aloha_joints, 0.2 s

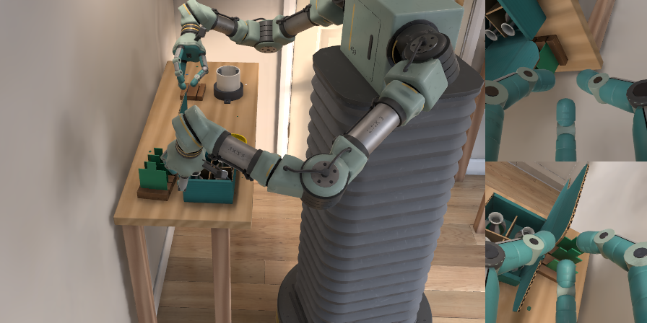R joints 33 43 -13 98 127 -96 71, 525 -211 294, 24 83 -50, 96 -27 0, 22, tips 0 -19 146, 16 10 146, -16 9 146. L joints 60 31 -53 83 110 -98 -29, 587 115 221, 10 -50 -86, 19 86 -48, 22, tips 0 19 147, 17 -10 146, -17 -10 146. Torso joints 484. Base. Camera 679 1188 1042, -18 -79 -59, -98 22 0
[1.055, 0.545, -0.917, 1.448, 1.928, -1.704, -0.508, 0.16, 0.000, 0.019, 0.147, 0.017, -0.010, 0.146, -0.017, -0.010, 0.146, 0.580, 0.743, -0.225, 1.704, 2.218, -1.679, 1.232, 0.16, 0.000, -0.019, 0.146, 0.016, 0.010, 0.146, -0.016, 0.009, 0.146, 0.484, 0.000, 0.000, 0.000]

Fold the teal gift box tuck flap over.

[1.069, 0.422, -0.869, 1.199, 2.111, -1.784, -0.840, 0.16, 0.000, 0.020, 0.147, 0.017, -0.010, 0.147, -0.017, -0.010, 0.147, 0.580, 0.742, -0.226, 1.704, 2.214, -1.678, 1.233, 0.16, 0.000, -0.019, 0.146, 0.016, 0.010, 0.146, -0.016, 0.010, 0.146, 0.484, 0.000, 0.000, 0.000]
